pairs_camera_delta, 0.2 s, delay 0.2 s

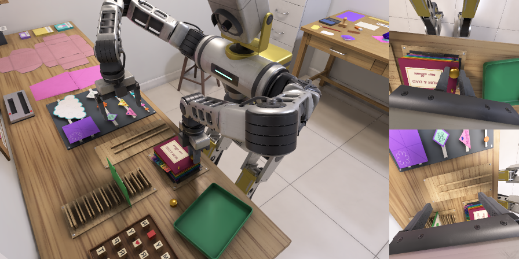R -243 -68 865, 1 73 68, 81 -40 43, 110. L -2 88 836, 0 73 68, 47 60 -65, 23. Base. Camera 697, 0 -73 -68

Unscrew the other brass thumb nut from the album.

L: position x=+0 y=+0 z=+0 rotation rx=-0.2 ry=-40.3 rz=-37.4 grip=-6 | base forward=+0 left=+0 turn_left=+0.0
